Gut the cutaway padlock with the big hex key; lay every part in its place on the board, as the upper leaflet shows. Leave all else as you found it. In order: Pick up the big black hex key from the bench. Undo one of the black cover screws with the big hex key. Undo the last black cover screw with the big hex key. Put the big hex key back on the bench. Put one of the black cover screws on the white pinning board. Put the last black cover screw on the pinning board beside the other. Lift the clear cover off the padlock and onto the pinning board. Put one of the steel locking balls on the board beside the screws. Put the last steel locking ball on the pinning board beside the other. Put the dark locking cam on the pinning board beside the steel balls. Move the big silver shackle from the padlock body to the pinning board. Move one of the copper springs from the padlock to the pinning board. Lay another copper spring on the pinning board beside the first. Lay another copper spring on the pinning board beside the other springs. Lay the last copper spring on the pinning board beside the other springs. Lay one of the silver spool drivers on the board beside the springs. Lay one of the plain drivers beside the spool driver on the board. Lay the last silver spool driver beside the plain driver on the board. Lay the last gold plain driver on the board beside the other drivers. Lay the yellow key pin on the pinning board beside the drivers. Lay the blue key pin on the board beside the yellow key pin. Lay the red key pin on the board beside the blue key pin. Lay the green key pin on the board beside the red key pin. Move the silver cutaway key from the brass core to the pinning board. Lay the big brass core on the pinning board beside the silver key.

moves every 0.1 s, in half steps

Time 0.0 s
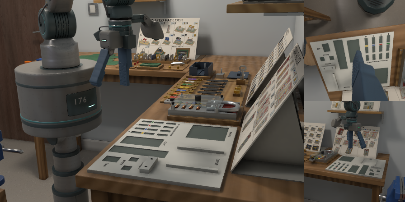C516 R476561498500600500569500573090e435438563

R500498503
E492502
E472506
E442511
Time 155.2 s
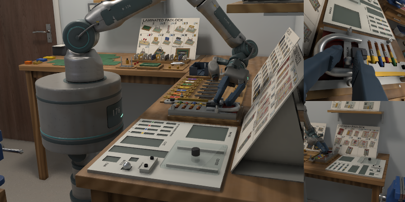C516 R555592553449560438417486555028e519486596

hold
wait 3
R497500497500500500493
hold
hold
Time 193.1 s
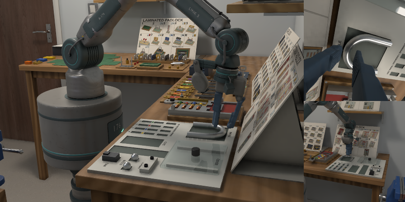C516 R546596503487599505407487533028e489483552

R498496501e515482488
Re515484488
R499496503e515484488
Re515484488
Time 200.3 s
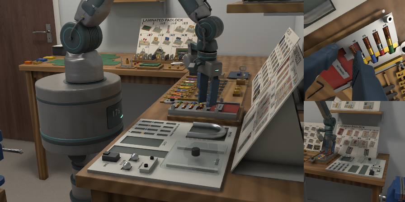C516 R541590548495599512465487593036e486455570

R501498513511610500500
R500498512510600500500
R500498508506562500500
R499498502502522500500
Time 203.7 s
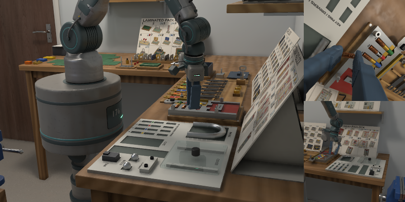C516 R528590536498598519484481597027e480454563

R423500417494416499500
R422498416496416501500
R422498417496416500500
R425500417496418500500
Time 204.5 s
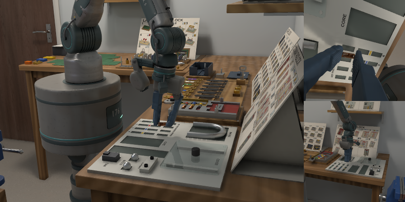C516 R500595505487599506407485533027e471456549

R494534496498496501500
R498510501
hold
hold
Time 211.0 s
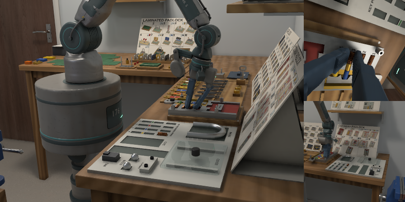C516 R529595548477597508409476533013e490458570

hold
R503498501
R503496501
R502492499
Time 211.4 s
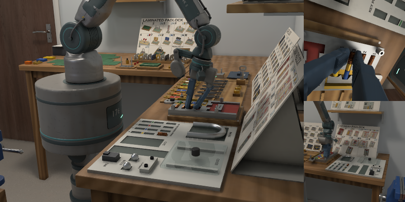C516 R529595548477597508408476532013e490458570

R502490499
R504490499
R504492499
R506492498
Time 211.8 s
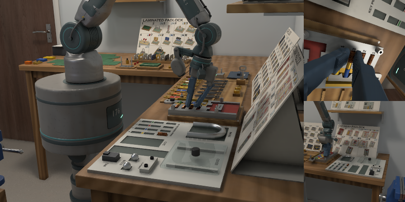C516 R530594548478597508408476532013e489457570

R508492499
R510494499499500496500
R509498497498500494500
R509500497495500487500
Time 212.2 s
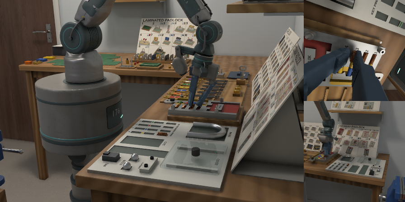C516 R532592547481598507408480533013e489457570

R508502497492500477500
R506502498492500475500
R506502498490500478500
R508502497
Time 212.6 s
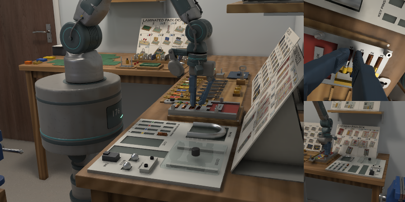C516 R534593547497600501406497533013e484453572

R504502499499500496500
hold
hold
R498502501
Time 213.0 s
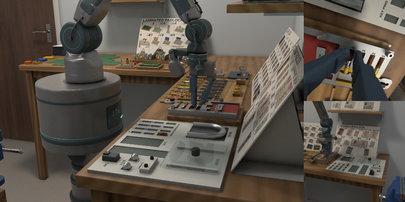C516 R535593546497600501406497533013e484453572

hold
hold
R496498501499500498523
R497494503500506500500
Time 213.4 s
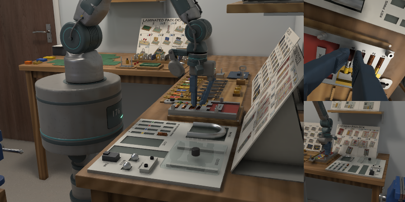C516 R535592546498600501406497534013e484452572

R496488508502534506500
R498484511506568511500
R498488514509594509500
R497496514507604507500
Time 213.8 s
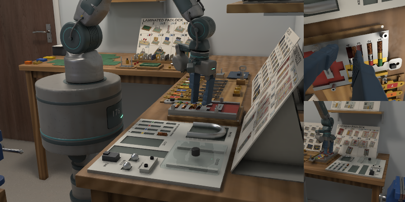C516 R535590549494599508438490578036e484453572

R497498514509608506500
R498500513509610504500
R499500513511610500500
R500498512510600500500
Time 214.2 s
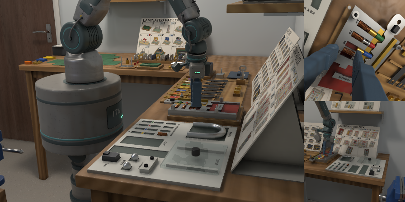C516 R535591551502598517516483597036e482452570

R500496508506562500500
hold
R498498501499502498500
R498500501
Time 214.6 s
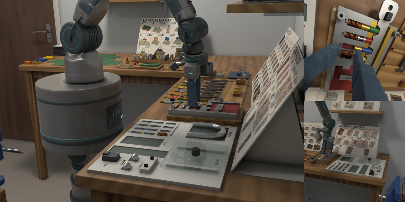C516 R535591552506598518533481593036e480451570

hold
hold
hold
R501510502
R501520504502500499500
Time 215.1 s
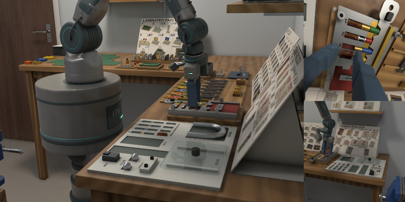C516 R535592552506598518533481593036e481452569

R501514504
hold
hold
hold
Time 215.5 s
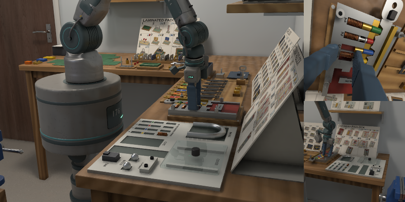C516 R535594552506598519533480592036e482453569

hold
R498500501500500500486
hold
hold
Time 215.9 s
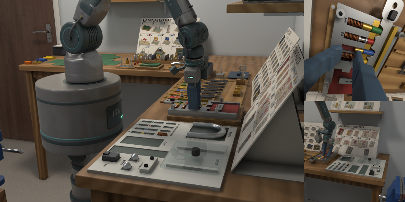C516 R535594552506598519533480592027e483453568

R499496503
hold
R499498503500500500494
hold
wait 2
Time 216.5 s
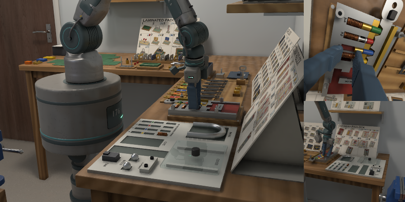C516 R535594552506598519533480592027e483453568

R498480501
R498464501
R498472501
hold
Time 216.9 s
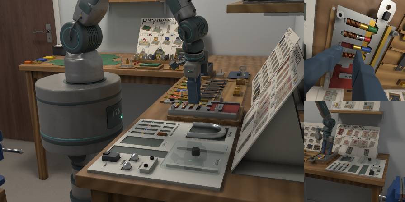C516 R535589552506598519533480592027e480451570

hold
hold
R471498470498464501500
R445498438496428499500
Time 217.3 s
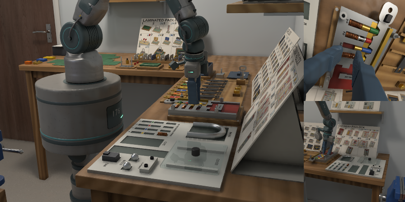C516 R533590550504598519522481596027e480451569

R434498425498416500500
R435500426496414500500
R437500426496414500500
R437498425496414501500
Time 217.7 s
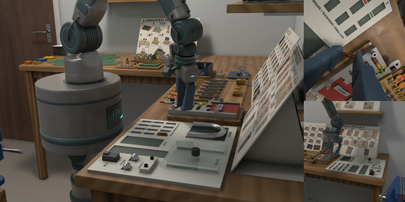C516 R520590533494598517460482590027e476452561

R435498425496414500500
R438500427496414499500
R444504434496420499500
R453514443496430498500
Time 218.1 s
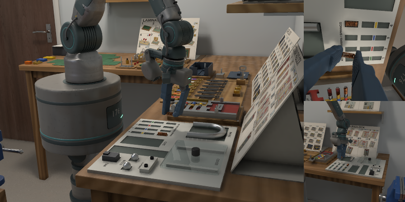C516 R507590517487599509414484549027e472453556

R470534464497458499500
R486546486
R497532497
hold
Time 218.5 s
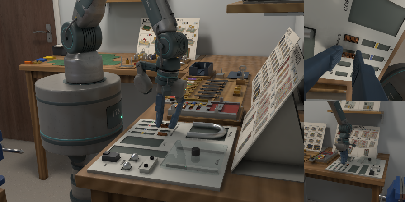C516 R503598512486599506407485533027e474457550

R497498503
hold
hold
hold
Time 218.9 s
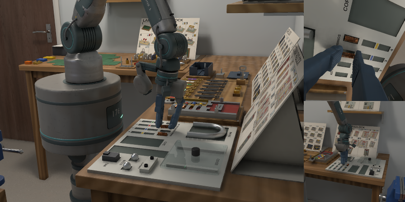C516 R503599512486599505407485533027e474457550

R499508503
R499518504
R501514504498498501500
R501502502
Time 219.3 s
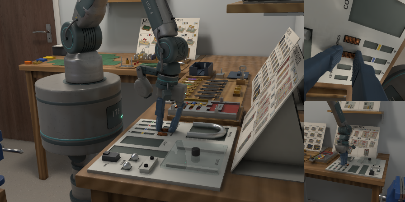C516 R503601513486599505407485532027e475458549

hold
hold
R499498503500502500514
R499498503500500500505
R499498503500500500500
